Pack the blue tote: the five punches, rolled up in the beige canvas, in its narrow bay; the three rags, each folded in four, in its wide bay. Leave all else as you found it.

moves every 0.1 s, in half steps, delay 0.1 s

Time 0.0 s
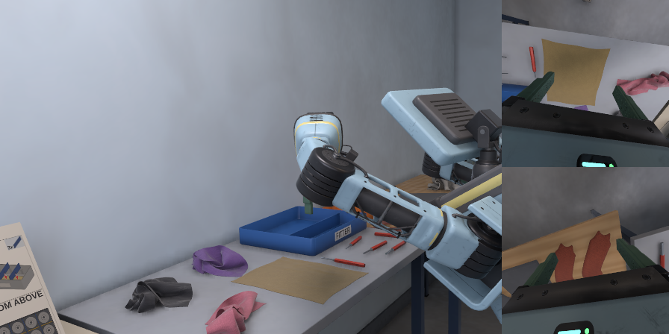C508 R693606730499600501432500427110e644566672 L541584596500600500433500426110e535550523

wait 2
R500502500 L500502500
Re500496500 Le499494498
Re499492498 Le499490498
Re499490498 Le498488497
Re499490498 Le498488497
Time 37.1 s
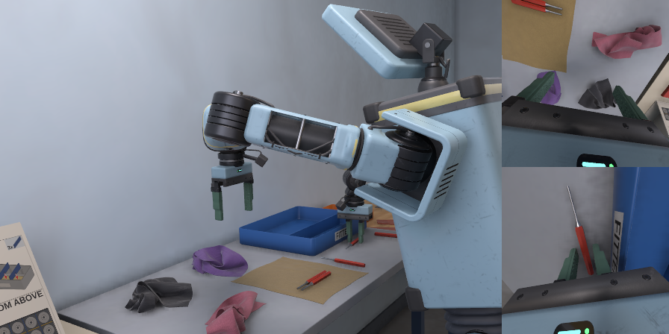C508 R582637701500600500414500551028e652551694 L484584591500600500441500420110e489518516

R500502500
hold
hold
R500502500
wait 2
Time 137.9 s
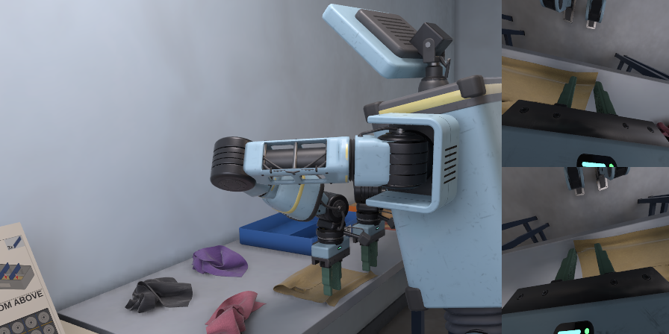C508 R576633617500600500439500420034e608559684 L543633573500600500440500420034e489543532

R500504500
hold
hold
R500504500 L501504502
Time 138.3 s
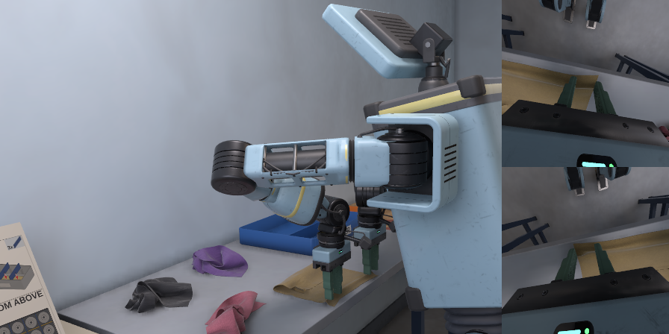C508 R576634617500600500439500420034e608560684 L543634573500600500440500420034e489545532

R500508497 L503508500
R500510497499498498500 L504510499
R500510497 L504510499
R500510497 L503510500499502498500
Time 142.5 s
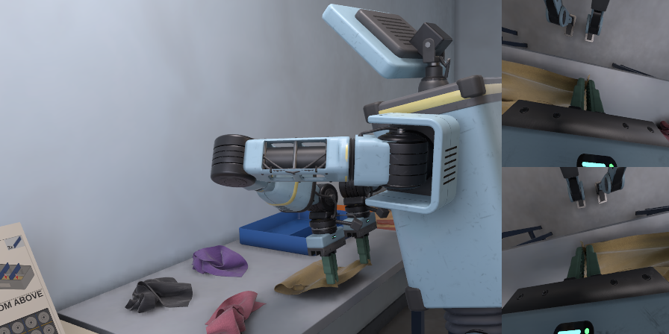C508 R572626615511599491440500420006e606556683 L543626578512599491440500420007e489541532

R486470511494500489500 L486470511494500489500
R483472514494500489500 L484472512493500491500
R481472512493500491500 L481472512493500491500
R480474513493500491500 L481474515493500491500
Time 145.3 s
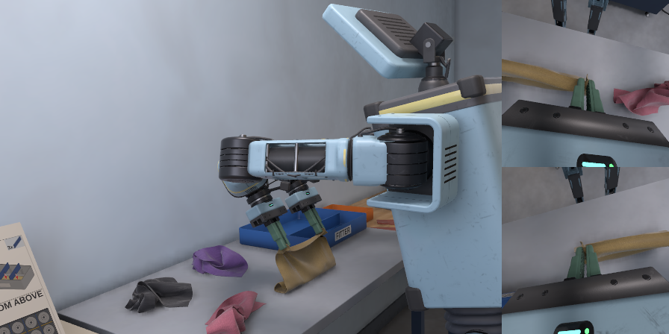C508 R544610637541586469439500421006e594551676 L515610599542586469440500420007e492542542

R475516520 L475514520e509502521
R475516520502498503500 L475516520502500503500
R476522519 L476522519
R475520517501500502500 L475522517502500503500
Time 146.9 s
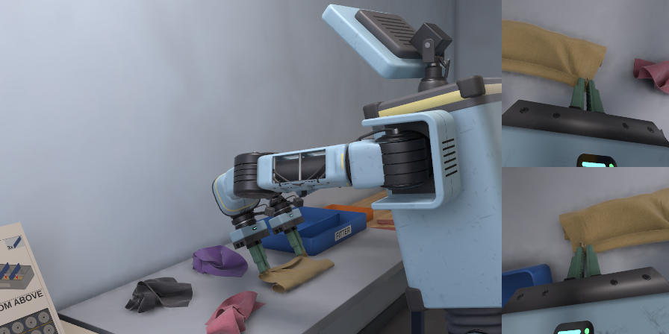C508 R530629647535590474440500420006e585560666 L502629609535590473440500420007e499553553

R500500500
hold
R500500500500500500510 L499500498500500500510
hold
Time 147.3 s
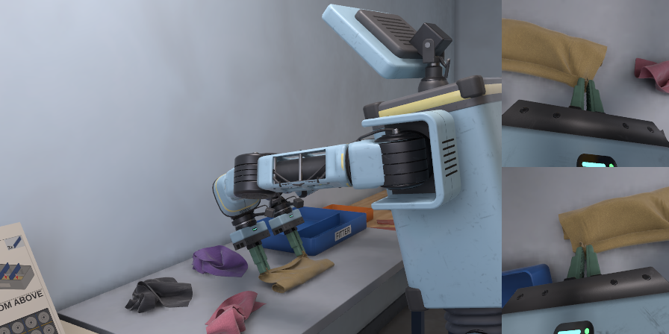C508 R530629647535590474440500420006e585560666 L502629609534590473440500420007e499553554

hold
R500500500
R500500500500500500518 L500500500500500500518
hold
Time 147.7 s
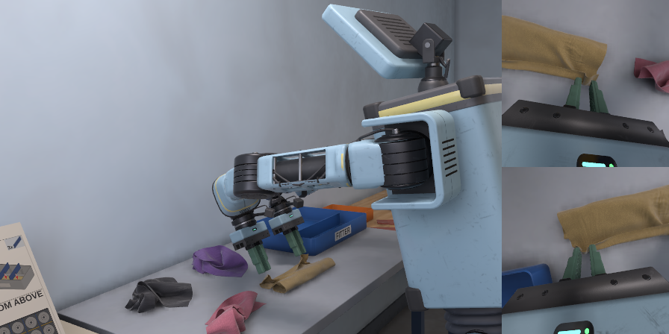C508 R530629647535590474440500420023e585560666 L501629609534590473440500420023e499553553

hold
hold
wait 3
R493486508501500502500 L492486506501500502500
R488472514504500505500 L486472511504500505500
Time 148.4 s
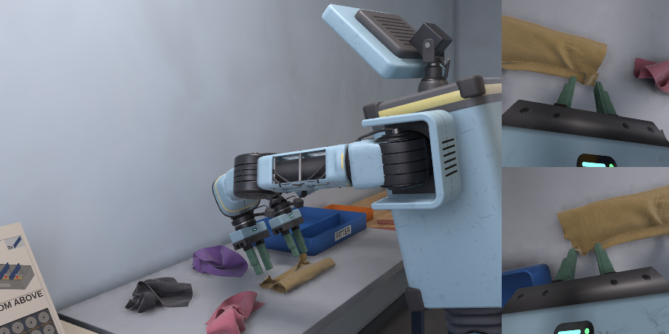C508 R530629647535590474440500420034e585560666 L501629609534590473440500420035e499553553

R488468514503500508500 L485468507507500505500
R493476508505502506504 L487474500504498505500
R494480502508512504500 L489478496503496508500
R498484497511524501504 L488480491506494511500
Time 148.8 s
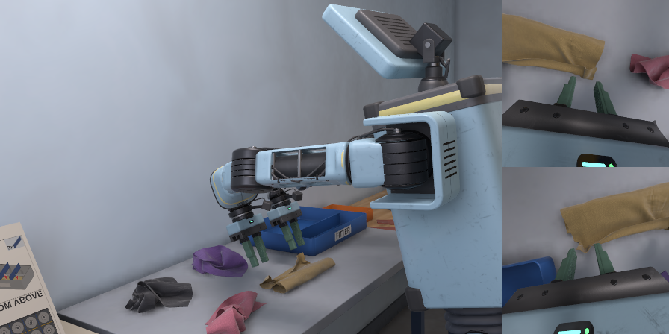C508 R528623650531592476439500420039e586556668 L498623610531592476440500420035e497549552

R501488494511530501500 L489482483507492512500e479468463
R501488492511530501504 L489484476506490511500e479468458
R501488489511530501500 L488486471506490511500
R500490484513528500505 L485486468506492511500
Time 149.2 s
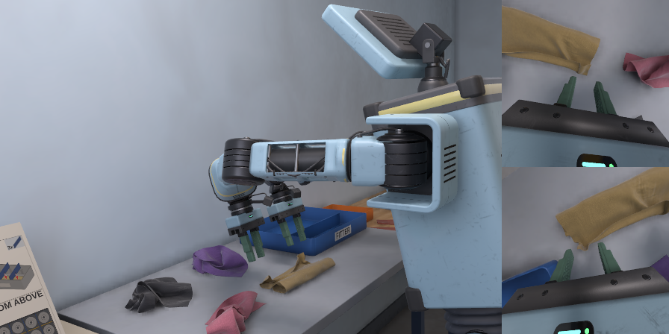C508 R528620648526594478425505434047e588553671 L496619607525595482445499417035e493543545

R502492483513528500500 L486486466506492511500
R504492482512530503504 L486488463507492512500
R504494482512530503500e506482508 L486488463507492512500
R504494482511528501504 L487488464506492511500
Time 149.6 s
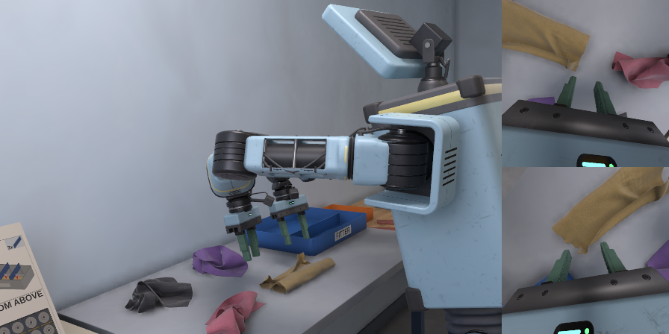C508 R528618645520596482412510453056e590551673 L493616600517598488450498413035e489538534

R504496482511528501500 L488488466506492511500
R504500482511530501503 L490488467506490511500
R501500482510532503500 L492486471503490508500
R501500482508532504503 L493486472501490504500
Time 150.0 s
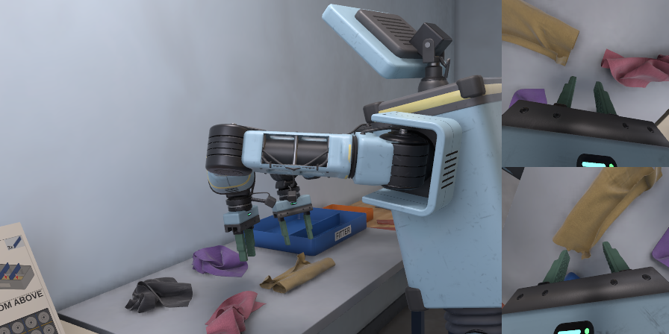C508 R529617641516598487404512475063e591548674 L491614592509599494457499410035e487534523

R502500483507532502500 L493486472501490504500
R502500483507532502503 L495486474502488503500
R502500480508532504500 L495486474502488503500
R501500479507532505503 L495488474500490503500
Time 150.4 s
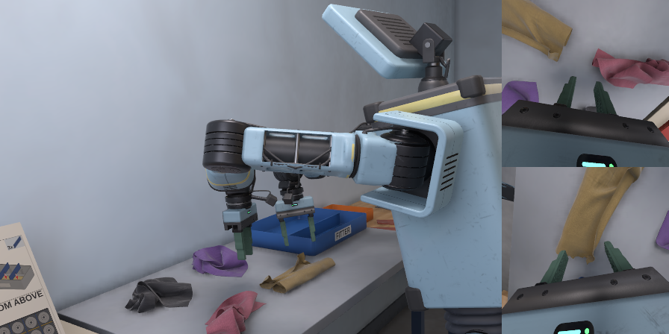C508 R529617637511599490401511500069e591547674 L489610586506600496464499407035e487532515

R501502479505534503500 L495488474500490503500e502484473
R501502479505532503503 L497486474502488503500
R501504479508532504500 L497486474502488503500
R503504478508532504500 L497488474502488503500
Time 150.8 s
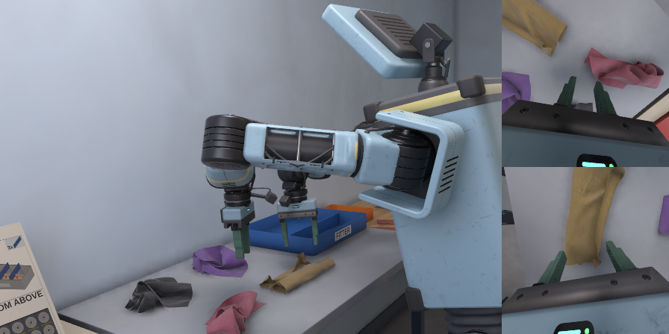C508 R529618632505600493403507525075e591546674 L488608580504600498472499404035e487529509

R503504478505532503500e492490493 L497488474501490502500
R503504478505532503505 L497488474500490503500
R503506478508534504500 L499488476501488504500
R503508478507530502500 L500490477502490503500
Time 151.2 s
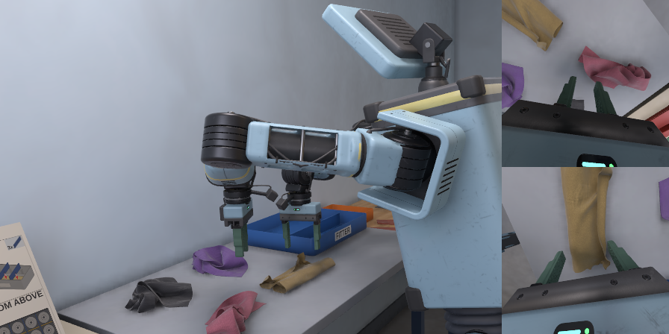C508 R530618627502600497412503548080e589544673 L488605575502600499480500402035e487528502

R502504486504518502500 L499492486501494502500
hold
hold
hold
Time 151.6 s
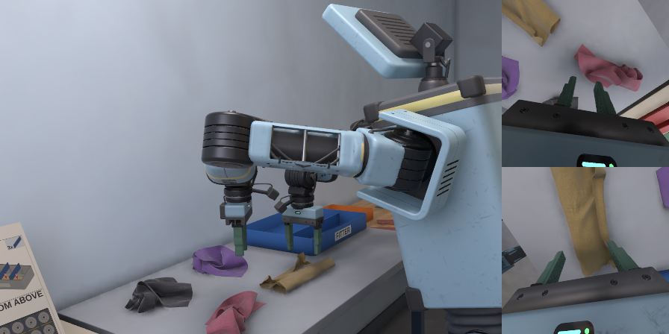C508 R530619624500600501420500560080e587544671 L488603571500600501485501401035e488527498

hold
hold
hold
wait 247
R502510493
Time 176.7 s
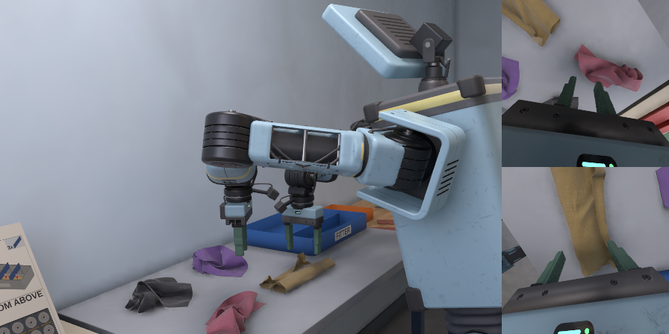C508 R530619625500600500420500560080e588544671 L488603572500600500485500401035e488527498

R504520486
R506524485
R506522488
R506522488
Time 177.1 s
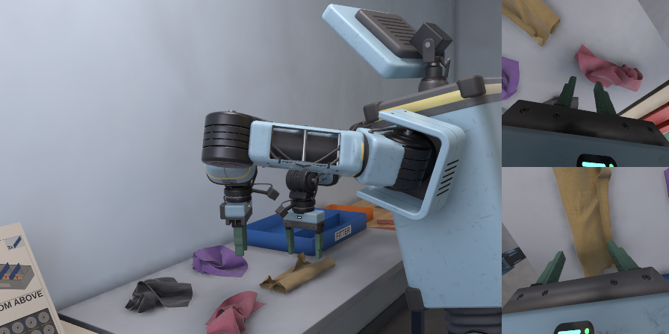C508 R531623622500600500420500560080e587546670 L488603572500600500485500401035e488527498

R506522488
R504520489
R503518490
R501518494497502500500
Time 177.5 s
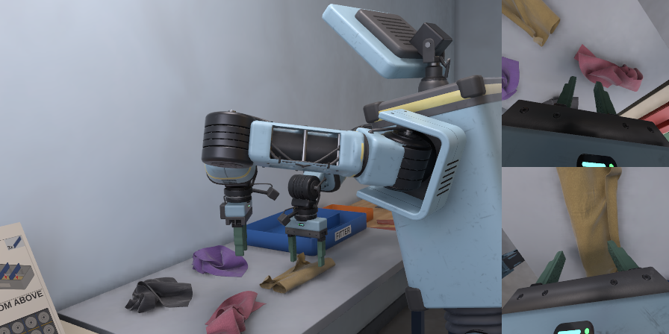C508 R532628620500600500420500560080e586549669 L488603572500600500485500401035e488527498

R502518499
R501518502500500500500
R500516500
R499516498
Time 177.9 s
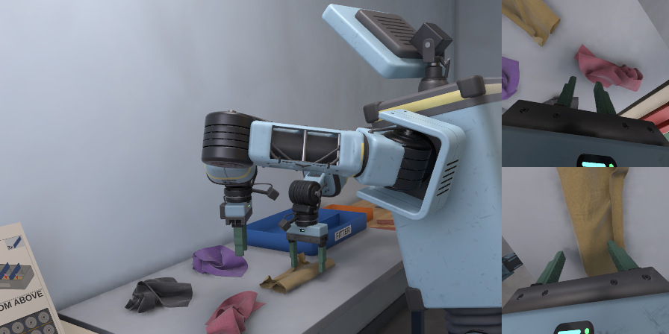C508 R532631619500600500420500560080e586551668 L488603572500600500485500401035e488527498

R499516498
R498514501
R498510501500500500505
R498512501
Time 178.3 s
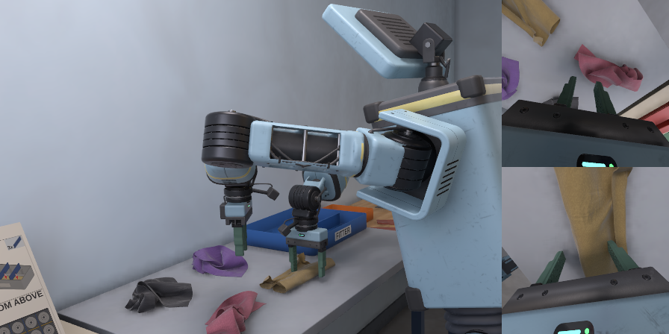C508 R532634619500600500420500560080e585553668 L488603572500600500485500401035e488527498

R500512503499500498507
R498508504
R497504502500500500504
R494504502
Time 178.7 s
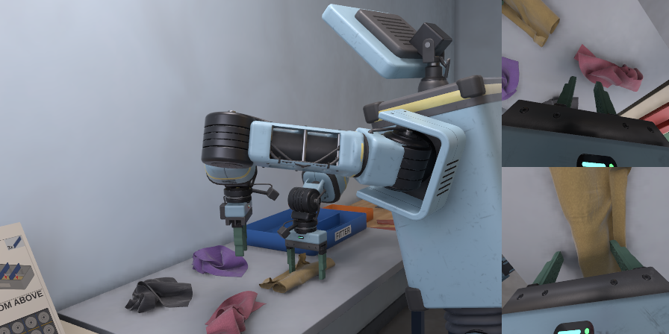C508 R532636620500600500420500560088e585554668 L488603572500600500485500401035e488527498

R494502505500500500505
R494502505
R494502505500500500503
R491502505
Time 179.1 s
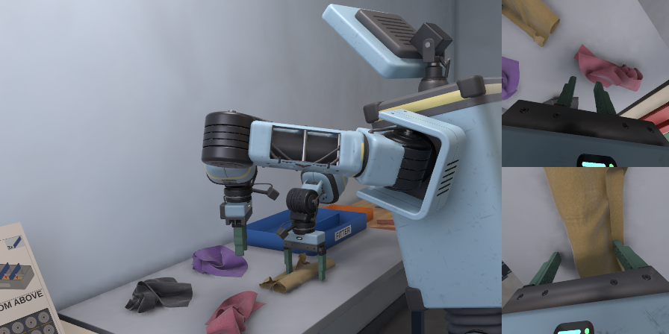C508 R530637621500600500420500560097e585555667 L488603572500600500485500401035e488527498

R489500506500500500503
R491500507
R491502507500500500504
R489502509
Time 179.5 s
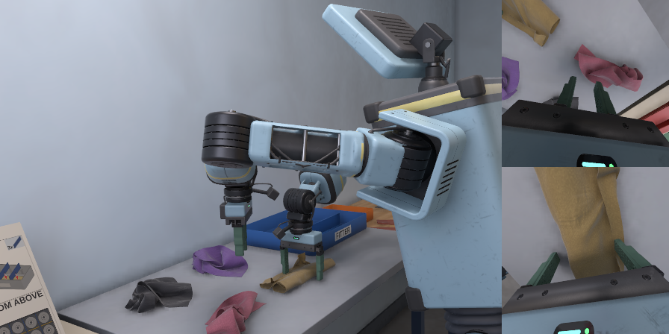C508 R528637622500600500420500560103e585555667 L488603572500600500485500401035e488527498

R489500509500500500503
R492500506
R495502504
hold
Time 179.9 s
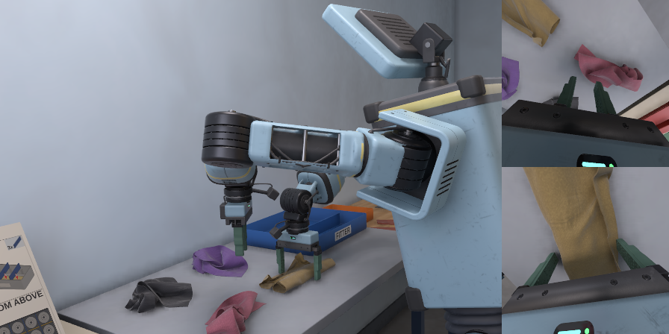C508 R526637624500600500420500560110e584555666 L488603572500600500485500401035e488527498

hold
hold
hold
hold
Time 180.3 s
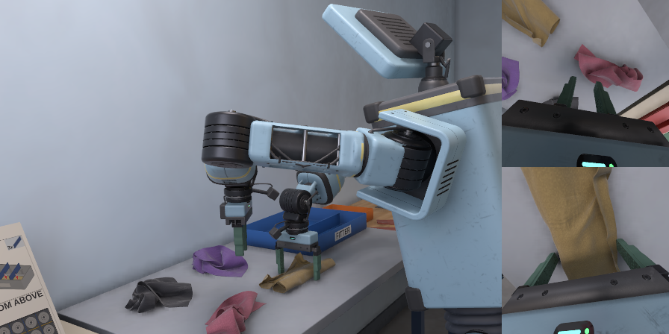C508 R526638624500600500420500560110e584555666 L488603572500600500485500401035e488527498

hold
hold
hold
R502482499
R503466500
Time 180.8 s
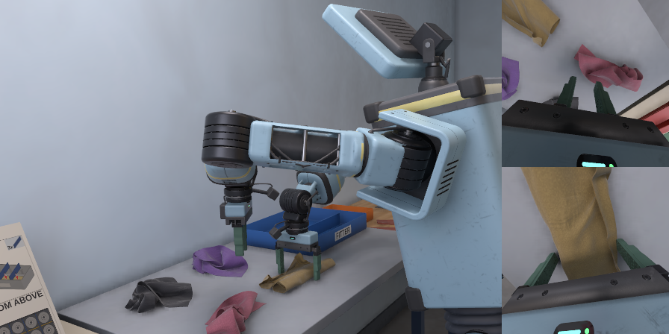C508 R526638624500600500420500560110e584555666 L488603572500600500485500401035e488527498

R504466499
R506478498500500500488
R508488497
R509496495500500500482
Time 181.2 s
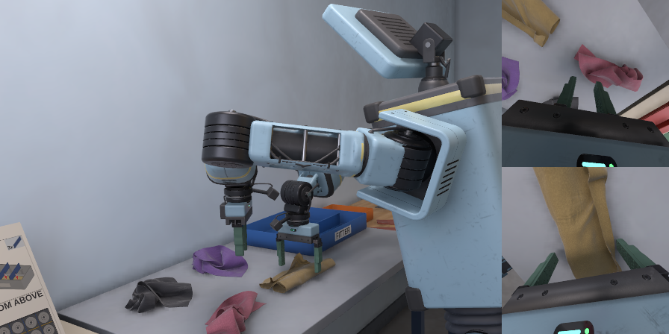C508 R527631624500600500420500560106e585552668 L488603572500600500485500401035e488527498

R512500496
R513500494500500500490
R512500496
R509500498
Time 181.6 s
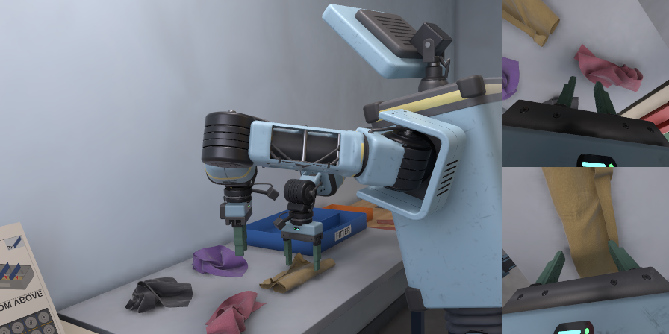C508 R529631622500600500420500560078e586551669 L488603572500600500485500401035e488527498

R506504498
R502508499
R502516499
R503520500
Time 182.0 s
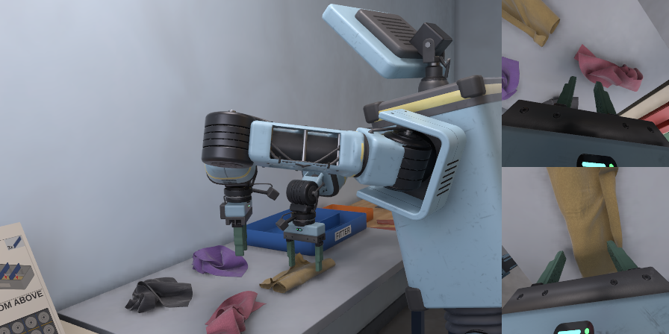C508 R531631622500600500420500560078e586552669 L488603572500600500485500401035e488527498

R502526499
R500526500
R500516500
hold
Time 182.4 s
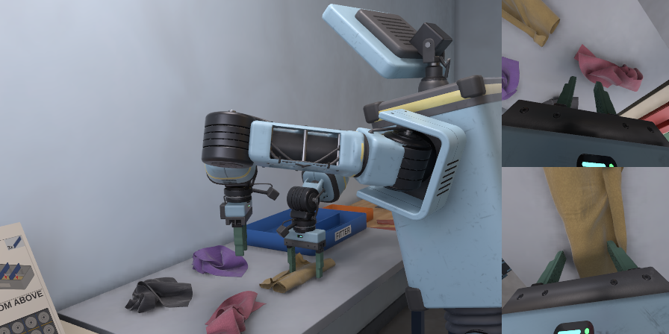C508 R531637622500600500420500560078e586555668 L488603572500600500485500401035e488527498

hold
hold
R500500500499500498497
hold
R502500499502500499497
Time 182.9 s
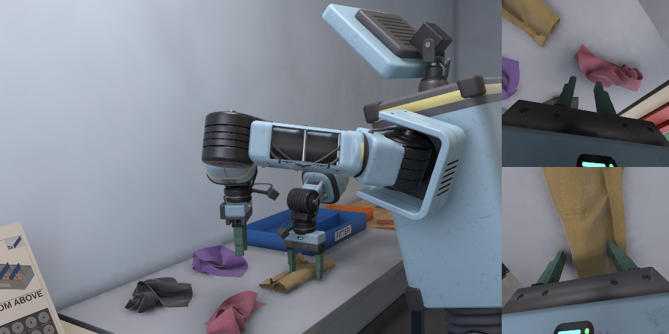C508 R531637622500600500420500560075e586555668 L488603572500600500485500401035e488527498

hold
R502502499500498500497
Re497494500
R500500500500500500497
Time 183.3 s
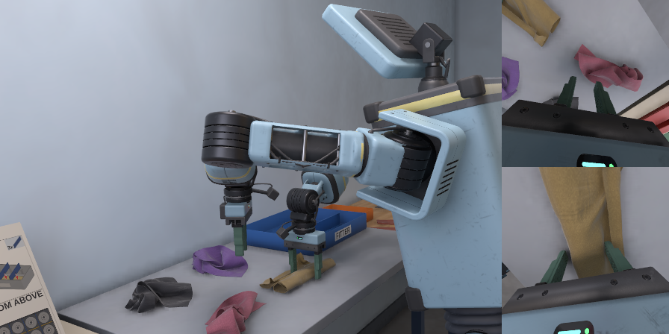C508 R531637622500600500420500560069e586555668 L488603572500600500485500401035e488527498

hold
R500500500500500500497
hold
R500500500499500498497
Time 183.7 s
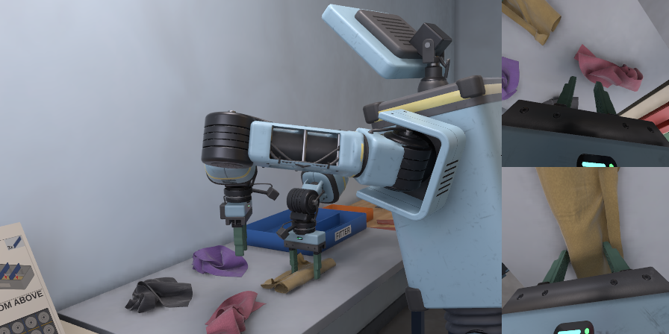C508 R531637622500600500420500560063e585554668 L488603572500600500485500401035e488527498

hold
R500500500500500500497
hold
R502500499500500500497
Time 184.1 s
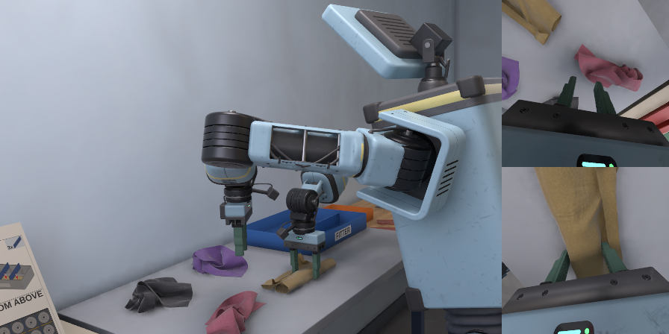C508 R531637622501600500420500560058e585554668 L488603572500600500485500401035e488527498

hold
hold
hold
hold
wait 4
